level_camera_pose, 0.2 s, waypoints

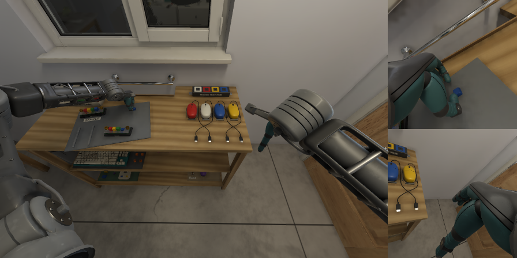R 244 390 267, 0 100 0, 65 0 76, 96, tips 15 -12 123, 21 106 124, 4 106 125, -13 107 122. L -354 593 617, 1 100 -1, 13 -1 -99, 16, tips 17 -25 107, 17 -68 107, 6 -44 74, -10 -40 66. Camera 626, 0 80 61, 100 0 0
R561597317500600500565500576096t500500500i500500500m500500500r500500500 L411648404501600499513499401016t500500500i500500500m500500500r500500500

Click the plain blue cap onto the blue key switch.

L411649404501600500513500401016
